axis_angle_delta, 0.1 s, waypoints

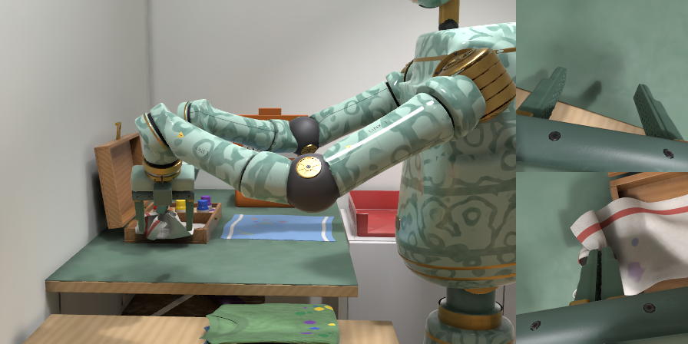R 649 -71 87, 37 1 -93, 2 -100 0, 2. L 600 131 99, 7 -45 -89, -99 -15 0, 77. Base. Camera 327 1415 399, 8 -99 -15, -100 -8 0

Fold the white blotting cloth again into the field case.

right position: 0.4 -4.7 2.8; rotation: -0.87 0.48 0.05 0.2; gripper: 0.4
left position: 0.0 -0.1 0.0; rotation: 0.53 -0.78 -0.34 0.7
